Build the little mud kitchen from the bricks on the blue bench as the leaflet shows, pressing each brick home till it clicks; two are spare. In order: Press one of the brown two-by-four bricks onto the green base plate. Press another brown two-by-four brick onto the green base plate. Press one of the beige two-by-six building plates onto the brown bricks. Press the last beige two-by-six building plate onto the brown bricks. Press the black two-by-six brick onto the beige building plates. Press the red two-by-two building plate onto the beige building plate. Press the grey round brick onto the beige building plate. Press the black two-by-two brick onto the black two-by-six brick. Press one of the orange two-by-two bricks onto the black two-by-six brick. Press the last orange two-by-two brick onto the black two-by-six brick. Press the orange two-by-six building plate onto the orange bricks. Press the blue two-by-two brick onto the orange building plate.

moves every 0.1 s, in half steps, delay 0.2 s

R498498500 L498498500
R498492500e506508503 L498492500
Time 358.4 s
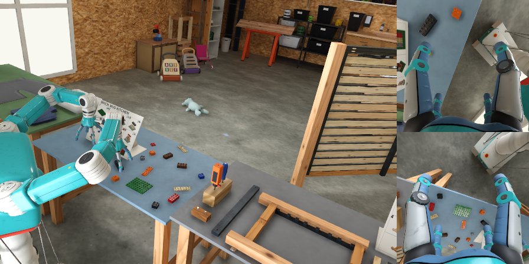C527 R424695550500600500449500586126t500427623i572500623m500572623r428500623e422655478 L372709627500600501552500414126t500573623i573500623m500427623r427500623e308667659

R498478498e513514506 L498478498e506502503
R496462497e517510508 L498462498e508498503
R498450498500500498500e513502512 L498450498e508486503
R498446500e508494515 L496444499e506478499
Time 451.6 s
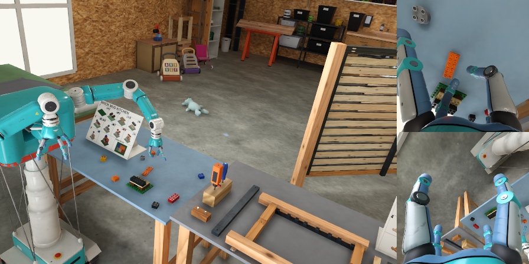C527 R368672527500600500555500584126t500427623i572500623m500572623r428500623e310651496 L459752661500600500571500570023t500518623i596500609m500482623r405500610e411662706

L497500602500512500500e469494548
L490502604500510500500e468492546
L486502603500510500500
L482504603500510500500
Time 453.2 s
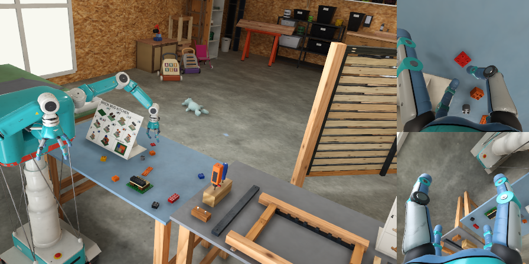C527 R368672527500600500554500584126t500427623i572500623m500572623r428500623e310651496 L446761736500600500588500548023t500518623i596500609m500482623r405500610e391660732

L500498500
L500502500
L500518502500502500500
L499534504500504500500
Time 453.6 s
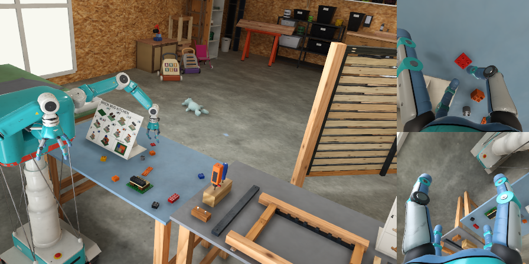C527 R368672527500600500555500584126t500427623i572500623m500572623r428500623e310651496 L446762737500600500588500548023t500518623i596500609m500482623r405500610e391661732

L499544504
L500544502500502498500
L500534502
L500524502
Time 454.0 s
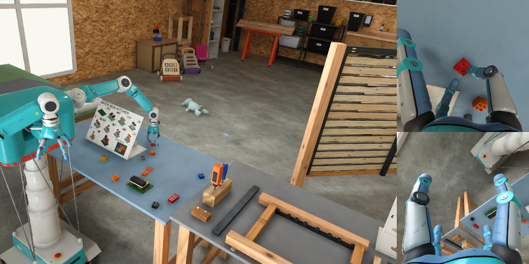C527 R368672527500600500554500584126t500427623i572500623m500572623r428500623e310651496 L446770737500600500589500546023t500518623i596500609m500482623r405500610e394665730

hold
hold
L498500500t500497501m500501500
Lt500496501
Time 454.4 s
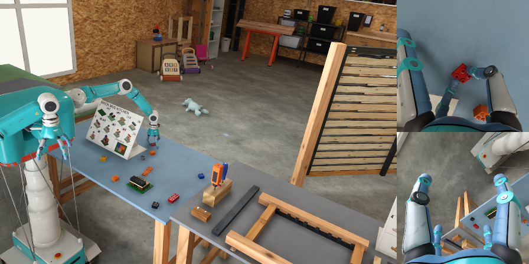C527 R368672527500600500555500584126t500427623i572500623m500572623r428500623e310651496 L446775737501600500589500546023t500518623i596500609m500481623r405500610e396669729

hold
Lt500494500
Lt500497499m500504499r499500499
Lt500494497i499500500m500509496
L496502499t500493496i497500502m500513495r502500502
L496494499t500492496i495500504m500513495r504500503
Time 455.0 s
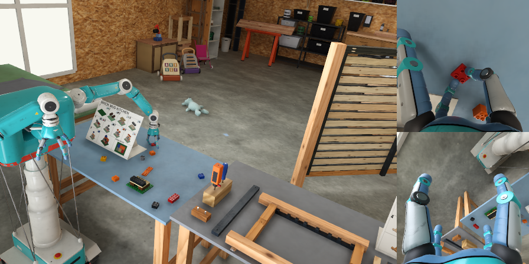C527 R368672527500600500555500584126t500427623i572500623m500572623r428500623e310651496 L446774738501600500589499546019t500514624i596500609m500481624r405500610e396669729

L496482499t500490495i495500504m500514494r505500504
L498462502i497500503m500515493r506500504
L500446502i498500502r505500504
L498438500i498500501r506500504
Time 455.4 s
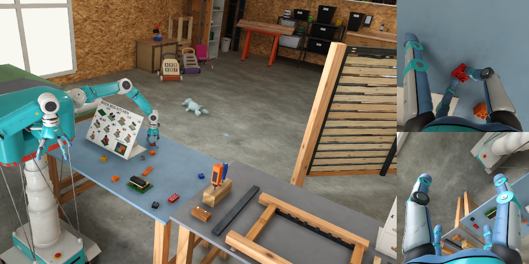C527 R368673527500600500554500584126t500427623i572500623m500572623r428500623e310651496 L446773737500600500589500546018t500514623i588500615m500483624r409500613e395668730

L498434500r506500504
L498442500r503500502
L500456500i501500499r503500502
L500476500
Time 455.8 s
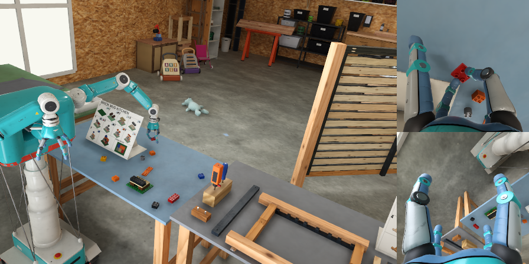C527 R368672527500600500555500584126t500427623i572500623m500572623r428500623e310651496 L446761737501600500589499546018t500514623i584500618m500483624r415500618e390660733

L500490502
hold
hold
L504494482500506500500
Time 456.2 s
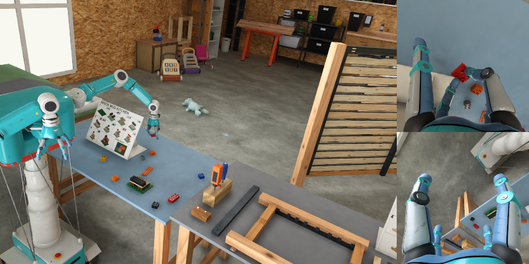C527 R368672527500600500554500584126t500427623i572500623m500572623r428500623e310651496 L446755737500600500589500546018t500514623i581500620m500483624r418500619e388657734

L513492461500512502500
L523488436500516502500
L527486421500520500500
L528486407500526500500e528502473
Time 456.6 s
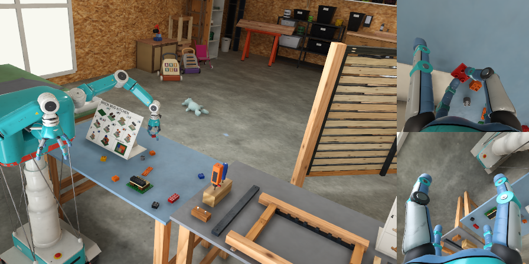C527 R368672527500600500554500584126t500427623i572500623m500572623r428500623e310651496 L448754732500600500591500540018t500514623i581500620m500483624r418500620e389657733

L525486400500528500500
L522486396498528500500
L516490395498526502500
L512492393500528500500
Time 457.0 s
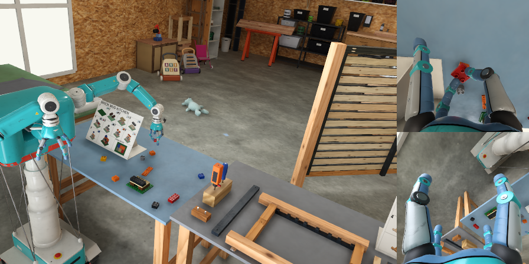C527 R368673527500600500555500584126t500427623i572500623m500572623r428500623e310651496 L454752711500600500598500522018t500514623i581500620m500483624r418500620e395658728

L506494394500528500500
L500496393498528500500
L496496393498528500500
L490498394498528500500e531504452
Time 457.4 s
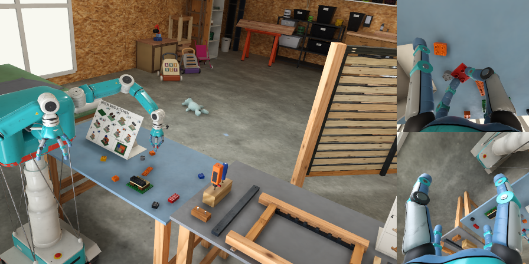C527 R368672527500600500555500584126t500427623i572500623m500572623r428500623e310651496 L457751688499600500600501501018t500514623i581500620m500483624r418500620e402660720

L484498395500526500500
L476500394500528500500
L471502395498528500500
L467504399498528500500
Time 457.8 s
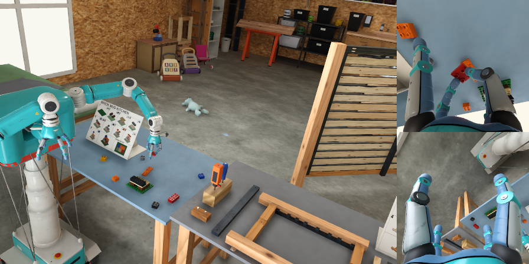C527 R368672527500600500555500584126t500427623i572500623m500572623r428500623e310651496 L455751664499600499598501481018t500514623i581500620m500483624r418500620e409662710

L463504400498528500500
L457506401498526500500e520508440
L454510407500526502500e519508434
L458512420500524500500
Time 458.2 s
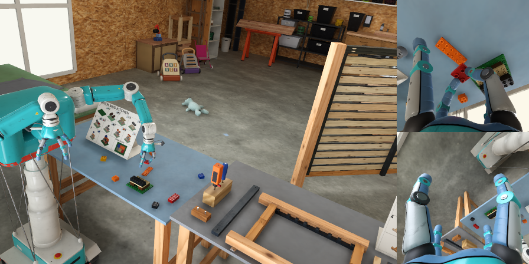C527 R368673527500600500555500584126t500427623i572500623m500572623r428500623e310651496 L448752642499600498592501460018t500514623i581500620m500483624r418500620e414664698

L464514437498520500500
L473520458498512500500
L485524480498506500500
L493516493
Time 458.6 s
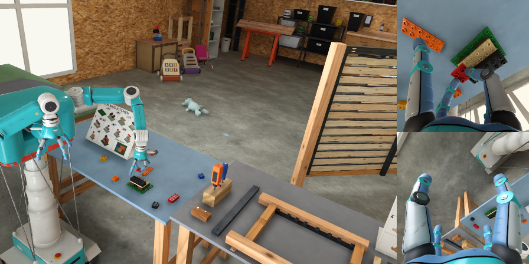C527 R368673527500600500554500584126t500427623i572500623m500572623r428500623e310651496 L440756625498600498584501446018t500514623i581500620m500483624r418500620e417666686

L498504500500500500500
hold
hold
L500504502
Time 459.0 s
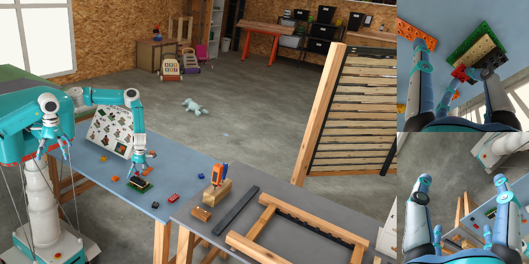C527 R368672527500600500554500584126t500427623i572500623m500572623r428500623e310651496 L439759623498600498583501445018t500514623i581500620m500483624r418500620e418669683

L499512504
L500518502
L498518500
L498514500
L498510500
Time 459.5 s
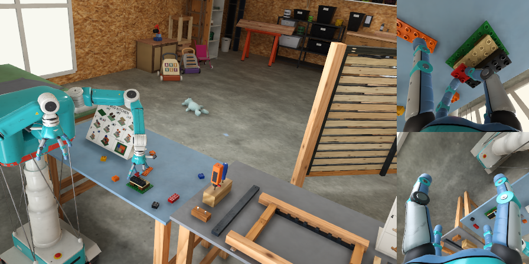C527 R368672527500600500555500584126t500427623i572500623m500572623r428500623e310651496 L439761624498600498583501445018t500514623i581500620m500483624r418500620e418670683

L496508499
L498508500
hold
hold
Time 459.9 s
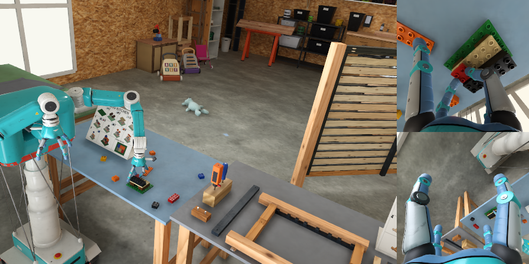C527 R368672527500600500555500584126t500427623i572500623m500572623r428500623e310651496 L439765623498600498583501445018t500514623i581500620m500483624r418500620e418672682

hold
L498508502
L496518503
L496524503
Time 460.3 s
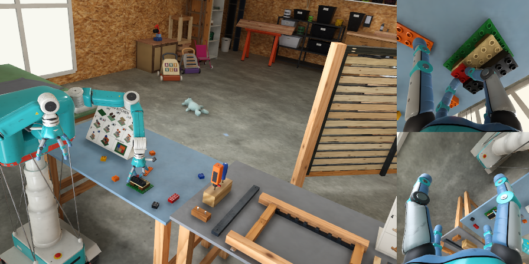C527 R368672527500600500555500584126t500427623i572500623m500572623r428500623e310651496 L439766623498600498583501444018t500514623i581500620m500483624r418500620e418673682

L496524503
L495526505
hold
hold
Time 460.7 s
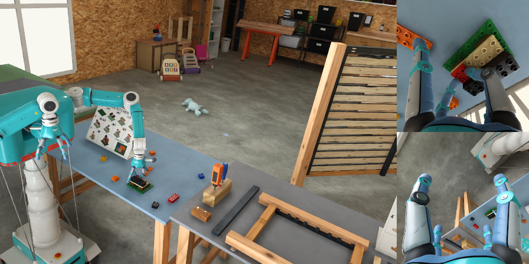C527 R367672527501600500554500584126t500427623i572500623m500572623r428500623e310651496 L439767623499600497583500445018t500514623i581500620m500482623r418500620e418674682

L498512502t500491496i502500499m500514494r498500499
L498500500t500496498i510500493m500508497r494500496
L500496500502500500500t500502499i514500490m500502499r488500491
L498494500t500504500i511500492m500499500r489500492
L498482500t500505500i508500494
